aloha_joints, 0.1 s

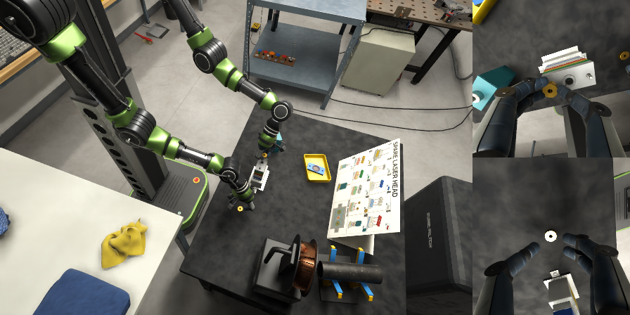R joints -7 12 60 -22 -39 -144, 572 -186 62, -3 1 -100, -96 26 3, 36, tips 0 -27 146, 12 26 146, -12 26 146. L joints -14 31 49 37 -87 77, 603 27 164, 3 4 -100, -39 -92 -4, 13, tips 0 16 144, 12 -13 145, -12 -16 145. Torso joints 843. Base. Camera 664 -603 1054, -16 53 -83, 94 34 4
[-0.246, 0.547, 0.860, 0.649, -1.527, 1.340, 0.11, 0.000, 0.016, 0.144, 0.012, -0.013, 0.145, -0.012, -0.016, 0.145, -0.125, 0.215, 1.052, -0.392, -0.675, -2.519, 0.28, 0.000, -0.027, 0.146, 0.012, 0.026, 0.146, -0.012, 0.026, 0.146, 0.843, 0.000, 0.000, 0.000]

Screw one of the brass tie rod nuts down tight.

[-0.272, 0.704, 0.584, 0.458, -1.744, 0.740, 0.00, 0.000, -0.005, 0.134, 0.012, 0.001, 0.139, -0.012, 0.000, 0.139, -0.125, 0.218, 1.047, -0.392, -0.674, -2.518, 0.29, 0.000, -0.027, 0.146, 0.012, 0.026, 0.146, -0.012, 0.026, 0.147, 0.843, 0.000, 0.000, 0.000]
